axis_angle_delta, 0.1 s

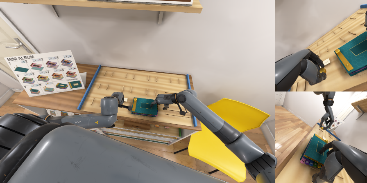R 456 -12 59, 0 15 -99, -1 99 15, 47, tips 17 3 123, 27 89 125, 6 44 75, -13 40 67. L 375 224 101, 0 1 -100, -95 -32 0, 14, tips 17 -32 123, 25 -64 125, 6 -62 125, -14 -43 56. Base. Head 19 56. Camera 116 23 706, 53 18 -83, 32 -95 0

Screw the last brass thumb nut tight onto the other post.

right position: 0.0 -0.2 -0.6; rotation: -1.00 -0.05 0.03 1.0; gripper: 4.5; thumb: 0.0 0.0 -0.1; index: 0.0 -0.4 0.0; middle: 0.0 0.0 0.0; ring: 0.0 0.0 0.0
left position: 0.7 -4.5 -0.1; rotation: -0.11 -0.03 -0.99 4.5; gripper: 0.0; thumb: 0.1 -0.9 -0.2; index: 0.0 0.5 -0.1; middle: 0.0 0.5 -0.2; ring: 0.0 0.0 0.0
base: 0.0 0.0 0.0
head: 0.2 -0.1
